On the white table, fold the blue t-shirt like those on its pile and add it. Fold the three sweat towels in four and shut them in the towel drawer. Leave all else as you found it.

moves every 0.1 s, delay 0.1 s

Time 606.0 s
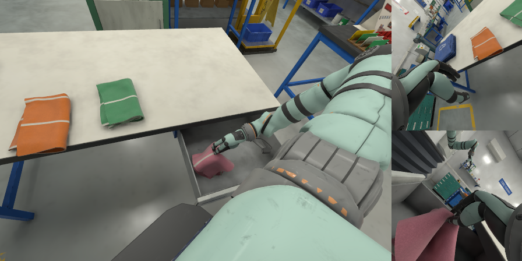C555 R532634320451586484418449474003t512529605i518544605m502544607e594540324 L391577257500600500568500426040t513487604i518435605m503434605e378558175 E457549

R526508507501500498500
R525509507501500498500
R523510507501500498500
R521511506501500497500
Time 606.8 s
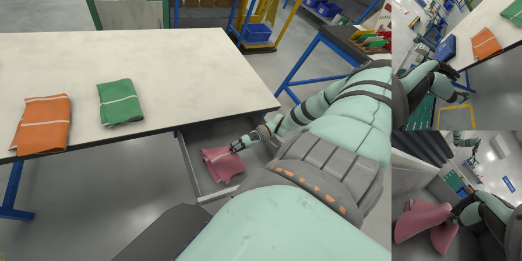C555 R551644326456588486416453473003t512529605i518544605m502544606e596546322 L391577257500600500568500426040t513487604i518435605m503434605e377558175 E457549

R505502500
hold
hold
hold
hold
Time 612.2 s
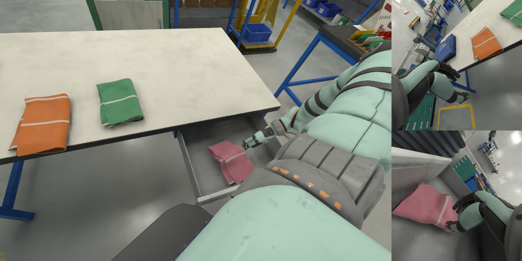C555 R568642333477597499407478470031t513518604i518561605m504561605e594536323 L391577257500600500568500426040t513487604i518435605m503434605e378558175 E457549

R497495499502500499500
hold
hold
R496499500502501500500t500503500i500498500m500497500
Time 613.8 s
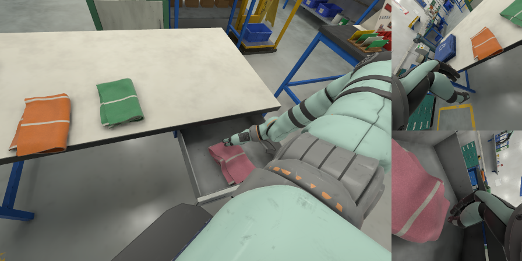C555 R547651339475591535406486470003t513530604i518546605m504544606e596542322 L391577257500600500568500426040t513487604i518435605m503434605e378558175 E457549

R493517500504500501500t500504500i500496500
R496513499502500501500t500504500
R498509499t500504500i500497499m500499500
R500505499t500505500i500495498m500496500
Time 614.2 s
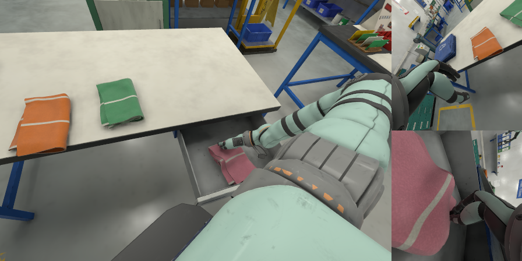C555 R543658340474588539406486469000t513533605i518543606m504542606e598553320 L391577257500600500568500426040t513487604i518435605m503434605e377558175 E457549

Rt500506500
Rt500507499
Rt501507497i499497499m500497498
Rt501516495i498491497m500494497
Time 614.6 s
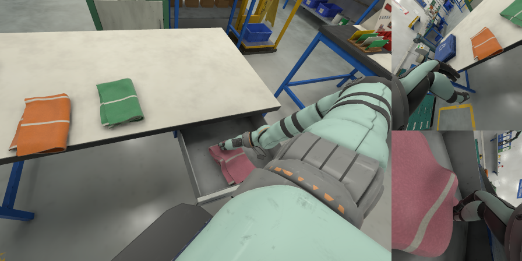C555 R543659340474588540406486469000t513535606i519542605m503540606e599555320 L391577257500600500568500426040t513487604i518435605m503434605e378558175 E457549

R500500499t502521492i497486494m501492496
R500503500t502521492m501493496
R500504500i497486493
R500503500t503520492i496487494
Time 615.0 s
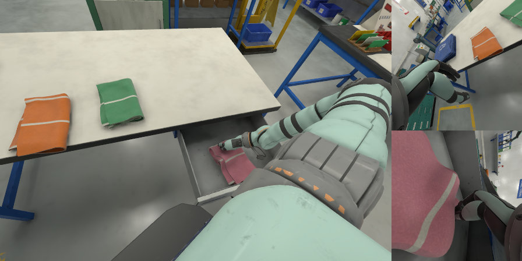C555 R543660340474588540406486469000t512539605i520540605m503538605e599556320 L391577257500600500568500426040t513487604i518435605m503434605e378558175 E457549

hold
R501500499
hold
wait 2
R500499501
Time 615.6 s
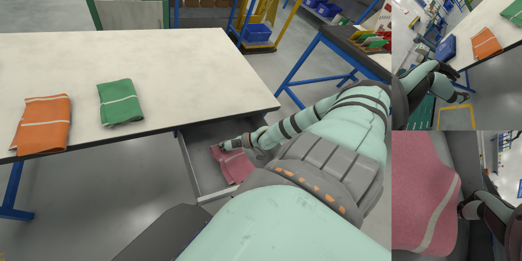C555 R543661340474588539406486469000t511541604i518540605m502538605e599557319 L391577257500600500568500426040t513487604i518435605m503434605e378558175 E457549

R500499504
R500499506
R500499507
R500499509
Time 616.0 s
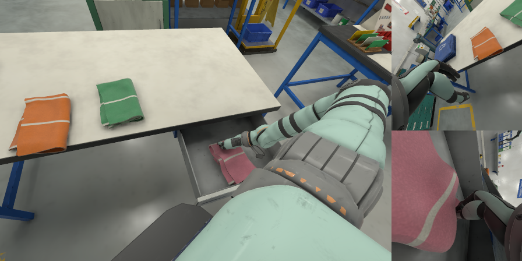C555 R543661342474588539406486470000t511541604i518540605m502538605e598557320 L391577257500600500568500426040t513487604i518435605m503434605e378558175 E457549

R500499510
R500499510
R500499510
R500498510
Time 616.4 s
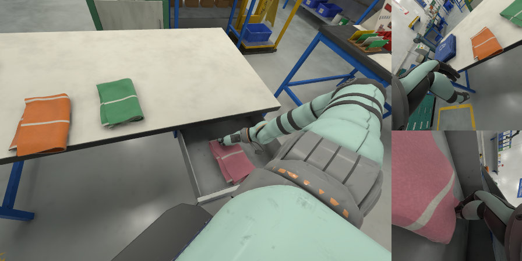C555 R543661347474588539406486469000t511541604i518540605m502538605e597557321 L391577257500600500568500426040t513487604i518435605m503434605e378558175 E457549

R500498510
R500499509
R500499507
R500499506
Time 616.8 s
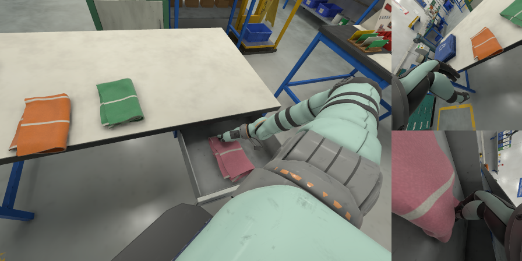C555 R543661351474588539406486469000t511541604i518540605m502538605e596558323 L391577257500600500568500426040t513487604i518435605m503434605e378558175 E457549

R500499504
R500498502
hold
hold
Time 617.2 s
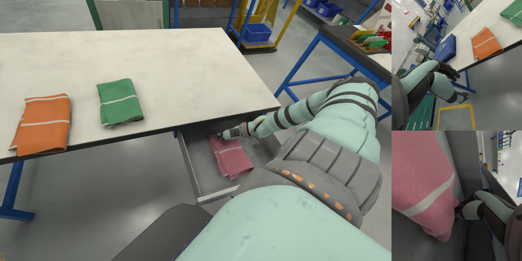C555 R543661353474588539406486469000t511541604i518540605m502538605e595558323 L391577257500600500568500426040t513487604i518435605m503434605e378558175 E457549

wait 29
R500495499
R500490499
R500486499
R501484499501500499500
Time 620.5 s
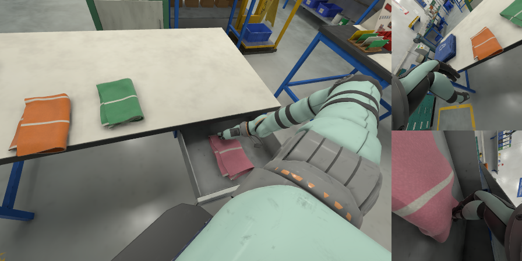C555 R543659353474588539406486469000t511541604i518540605m502538605e595556323 L391577257500600500568500426040t513487604i518435605m503434605e377558175 E457549

R504482499502500498500
R507482499503500497500
R511484498504500497500t502497500i500502500m501504500
R514487499504500497500t501495500i501502501
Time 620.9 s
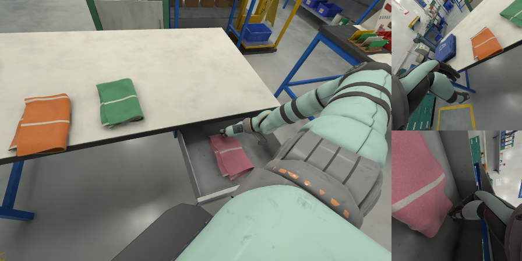C555 R545652353477588542405490469000t511541604i518540605m502538605e595548323 L391577257500600500568500426040t513487604i518435605m503434605e378558175 E457549

R514490499503500498500t500495500i501502501
R510493499502500499500t500497500i500499500
R506496499t499498500
Rt499497500i500499500
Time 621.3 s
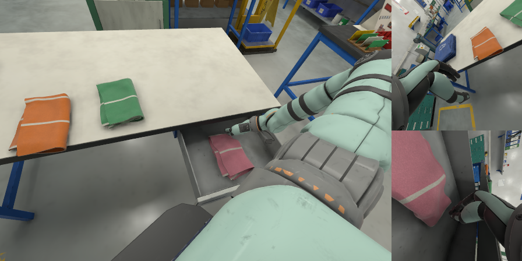C555 R551648353480586546405495469000t512540603i519543606m503540604e595542323 L391577257500600500568500426040t513487604i518435605m503434605e378558175 E457549

Rm499502501
Rt499498500
Rt499499500i500499500
hold
Rt499499500
hold
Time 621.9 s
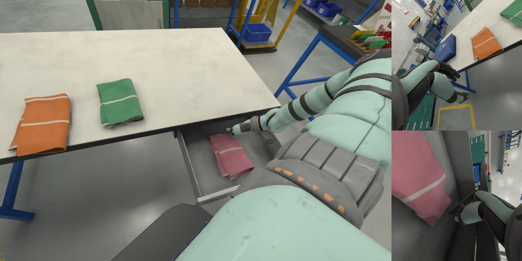C555 R551648353480586546405495469000t512540602i520542606m503540604e595541323 L391577257500600500568500426040t513487604i518435605m503434605e377558175 E457549

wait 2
Rt498498500i501500500
hold
Rt498499499
Rt498497500m499503501
R501496496499500499500t498486502i501511502m498513503
R502494493497500498500t498469503i501526503m498530504
R503493491496500498500t498462501i501531501m499534501
R503492489495500498500t500471500i499523500
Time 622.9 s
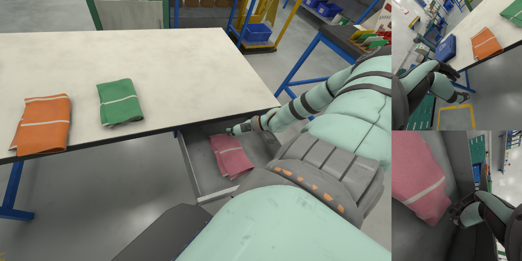C555 R552647352482588544405496469011t510528604i522552608m501552607e594539323 L391577257500600500568500426040t513487604i518435605m503434605e377558175 E457549

R503491487493500497500t501484499i499516498m502513498
R504492486493500496500i497508498
R504494485493500497500t501499500i497504498m502502499
R504495485493500497500t501500500
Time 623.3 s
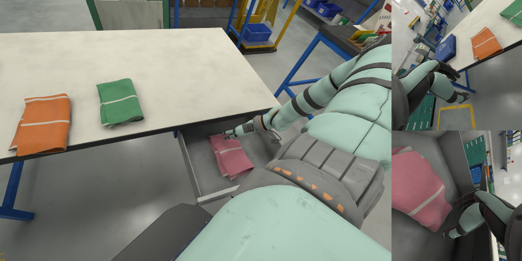C555 R553644346486592536405497470065t511500604i521577607m502577606e592534324 L391577257500600500568500426040t513487604i518435605m503434605e378558175 E457549

R504496486493499496500t501501500
R505497486493499497500
R504497486493500497500i500499500
R504497486493500497500t501501501i499499500m500499500
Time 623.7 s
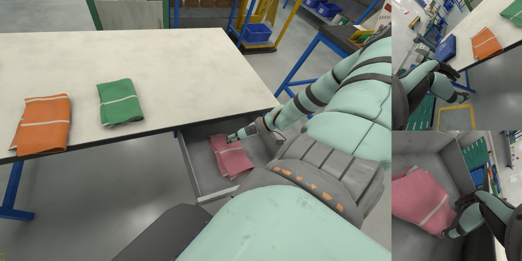C555 R555643340490596526405499469065t512501604i518578606m503578606e590530324 L391577257500600500568500426040t513487604i518435605m503434605e378558175 E457549

R505498485493500497500
R505499485492500497500
R504501485492500497500
R504503486493500497500
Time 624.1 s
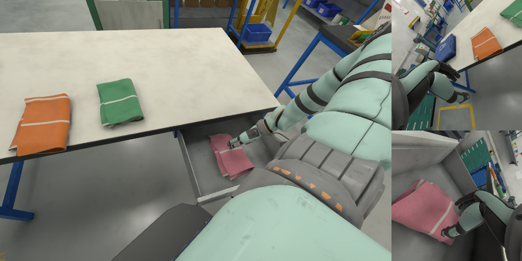C555 R557643333495599515405500470063t512501605i518577606m503577606e590529325 L391577257500600500568500426040t513487604i518435605m503434605e378558175 E457549

R504505486493500498500
R504508485492500498500
R504509485492500497500
R505510486493500497500
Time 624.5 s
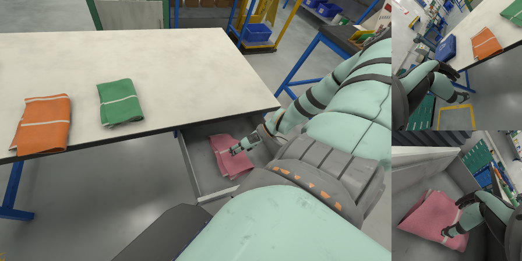C555 R559646327499600503405500470063t512502605i517577606m503577606e591532324 L391577257500600500568500426040t513487604i518435605m503434605e378558175 E457549

R504510487494500498500
R503509489494500499500
R503507491495500499500
R502505493497500499500
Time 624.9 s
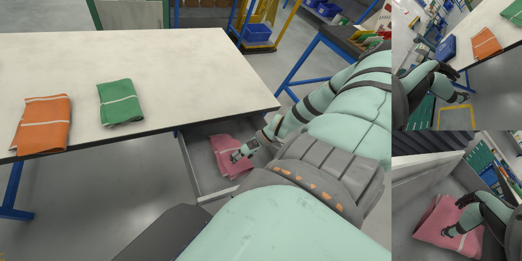C555 R561652321502600493405500470063t512502605i517577606m503577606e594538323 L391577257500600500568500426040t513487604i518435605m503434605e378558175 E457549

R501502496499499499500
hold
R500498499
hold
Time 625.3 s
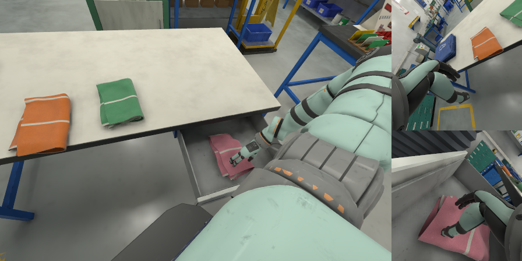C555 R562653320503599490405500469063t512502605i517577606m503577606e595540323 L391577257500600500568500426040t513487604i518435605m503434605e377558175 E457549

R500499500
R499502500
R498505500
R497505500
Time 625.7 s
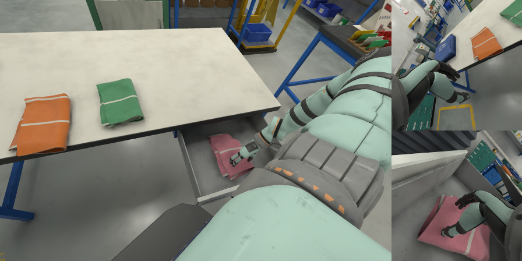C555 R561654320503599490405500469063t512502605i517577606m503577606e595540323 L391577257500600500568500426040t513487604i518435605m503434605e378558175 E457549

R497505500
R498505500
R498504500
R499502500t500499500i500501500
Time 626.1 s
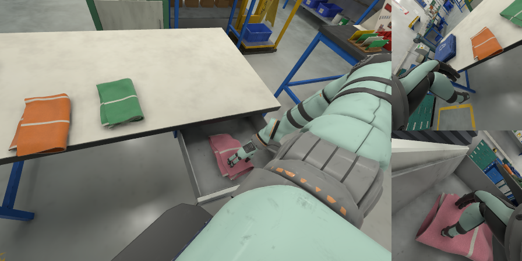C555 R560657320503599490405500469063t512502605i517577606m503577606e596544323 L391577257500600500568500426040t513487604i518435605m503434605e377558175 E457549

Rt500503500i500499500m500499499
Rt501507500i500496500m500497499
Rt501508500i500495500
Rt500507500i500495500m500497500
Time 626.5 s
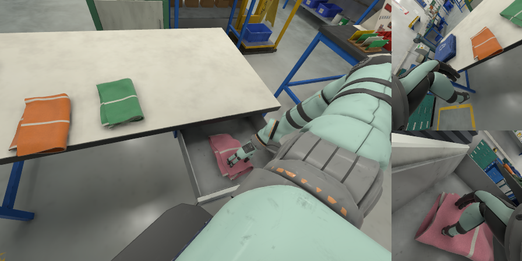C555 R560658320503599490405500469058t513505605i517575606m503575605e596545323 L391577257500600500568500426040t513487604i518435605m503434605e378558175 E457549

R500500499t500503500m500497500
R500501499i500498500m500497501
R500502499i500498500m500497501
R500503500m500497500
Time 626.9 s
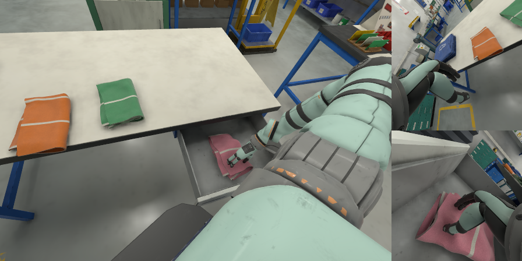C555 R560659320503599490405500469050t513509605i517572606m503573605e596545323 L391577257500600500568500426040t513487604i518435605m503434605e378558175 E457549

R500504500t500499500
R501504500
R501503500
hold
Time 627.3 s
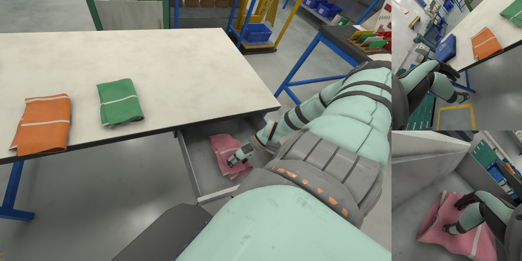C555 R560660321503599490405500469050t513509605i518571606m503571605e596547323 L391577257500600500568500426040t513487604i518435605m503434605e378558176 E457549

R501502500
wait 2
Rt499503500i500498500m500498501
Rt500509499i500494499m500496500
Rt500517498i500490499m500493500
Rt501520497i500487499m500491499
Rt501518496i500488498m500491499
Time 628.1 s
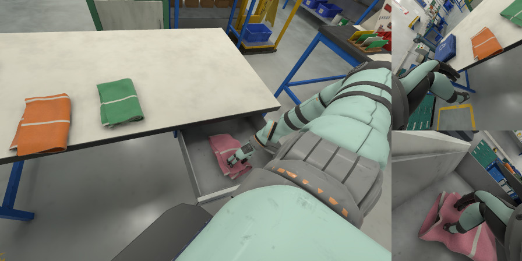C555 R559660321503599490405500469041t513514604i518567605m503568605e596548323 L391577257500600500568500426040t513487604i518435605m503434605e378558176 E457549

Rt501514496i500488498m500491499
Rt501511497i500490498m500492499
Ri499491498m500492499
Rt500511497i499491498
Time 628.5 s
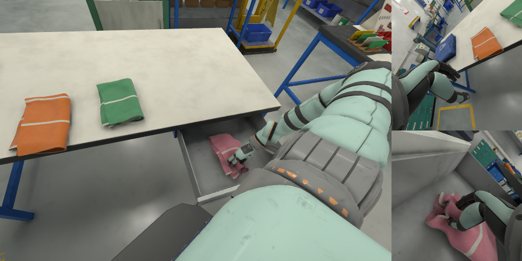C555 R559660321503599490405500469021t514526602i518558604m504561604e596548323 L391577257500600500568500426040t513487604i518435605m503434605e378558175 E457549

Rm500493499
Ri500491498
Rt501512496m500493499
Ri500491498
Rt501513496i500491498m500493499
hold
Ri500490498
Rt501514496m500493498
R502502499
Ri499490497m500492498
hold
hold
Rt501515496
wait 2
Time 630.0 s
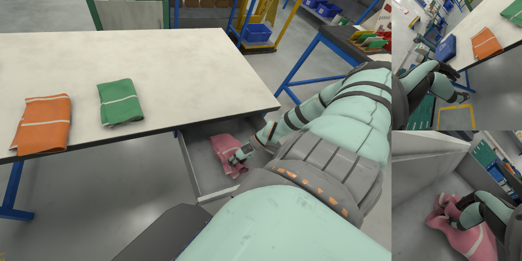C555 R560660321503599490405500469018t514526603i517555605m503557605e596548323 L391577257500600500568500426040t513487604i518435605m503434605e378558176 E457549

Rt501515495i500489497
hold
hold
hold
Rm500492498
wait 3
R501499500
R501494500499501499500
R501490501498501499500
R500485502498500499500t501516495m501493498
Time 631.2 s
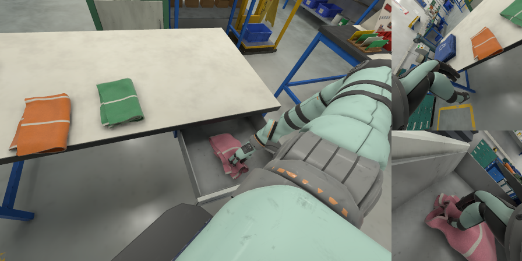C555 R559659321504599489405500470017t514526603i517555605m503555605e595545323 L391577257500600500568500426040t513487604i518435605m503434605e377558175 E457549

R499481501497500499500
R499480502497500499500i500489497
R499479503496500499500m500494498
R500479504496501499500i499488496
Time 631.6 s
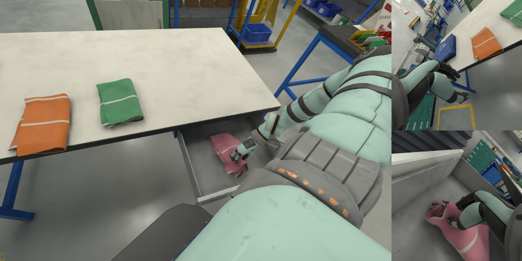C555 R559652322505599486405501470016t514527604i518555605m504554605e594539324 L391577257500600500568500426040t513487604i518435605m503434605e378558175 E457549

R500480504496501499500i499488496m500493498
R500480504496501499500t502516495
R500480505496501499500
R500480506495501499500
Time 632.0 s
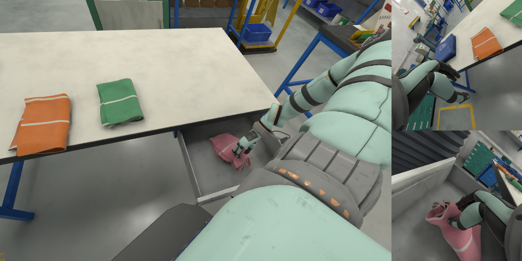C555 R559643324507598479404501471015t512526604i517555605m503554605e591532325 L391577257500600500568500426040t513487604i518435605m503434605e378558175 E457549

R501480506495501499500t502517494i500488496
R501480506496501499500
R500480506496502499500m500493498
R500480505496503499500i499489497
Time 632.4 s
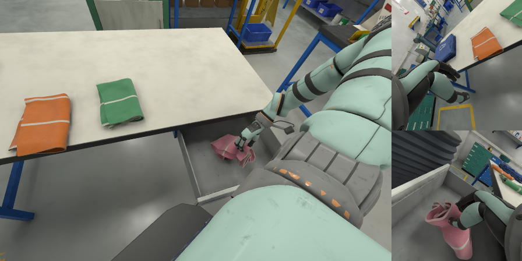C555 R559635327508596473404500472013t511528603i518553605m504553605e588526325 L391577257500600500568500426040t513487604i518435605m503434605e378558175 E457549

R501480505496504500500
R502480506496505500500
R502480506496505500500t504517494i499489496m500493497
R502480506496505499500t504517494
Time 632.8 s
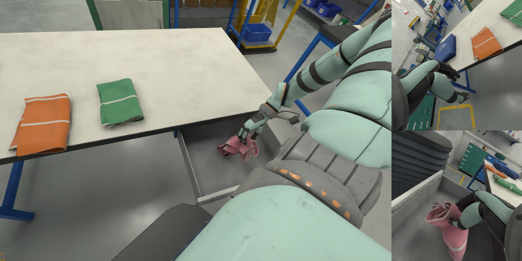C555 R559626330507594466402500478012t511528604i518552605m503553605e585520324 L391577257500600500568500426040t513487604i518435605m503434605e378558175 E457549

R502480506496505499500i499488496
R502481506496505500500
R503481506496505500500
R503481506496505499500m501492497
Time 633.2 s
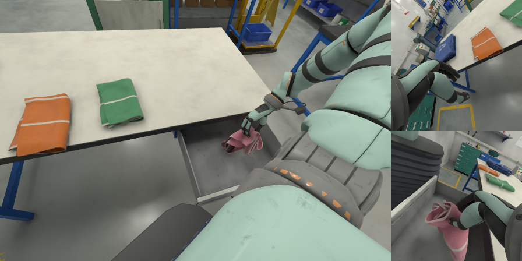C555 R560618332506592460401500485012t510528603i517552605m503553605e582515323 L391577257500600500568500426040t513487604i518435605m503434605e378558175 E457549

R503482506497505499500
R503484505497504500500
R502487504497503500500
R501491502498503500500
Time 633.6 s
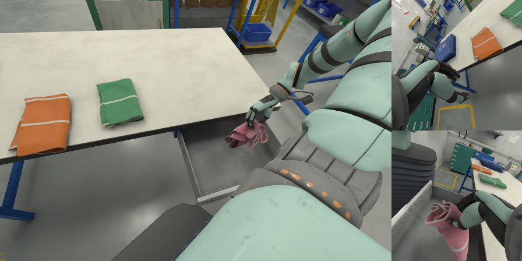C555 R561610335503589455400500493012t510528603i517552605m504552606e580511322 L391577257500600500568500426040t513487604i518435605m503434605e378558175 E457549

R501495500
R501497499
hold
hold
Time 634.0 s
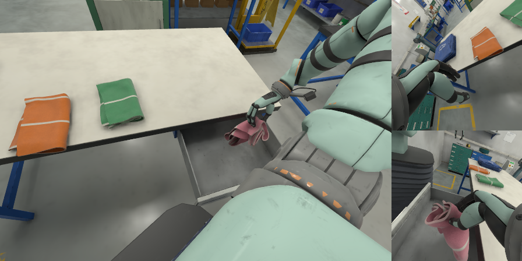C555 R562608336502588453400500495012t510528603i517551605m504552606e580510322 L391577257500600500568500426040t513487604i518435605m503434605e378558175 E457549

hold
hold
hold
hold
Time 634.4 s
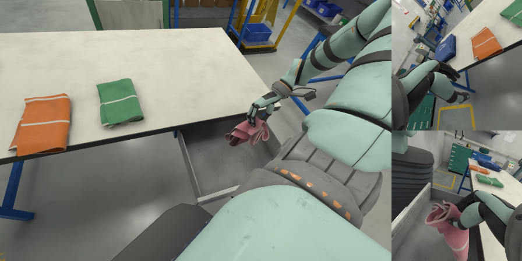C555 R562608336502588453400500495012t510528603i517551605m504552606e580510322 L391577257500600500568500426040t513487604i518435605m503434605e378558175 E457549

hold
hold
hold
hold
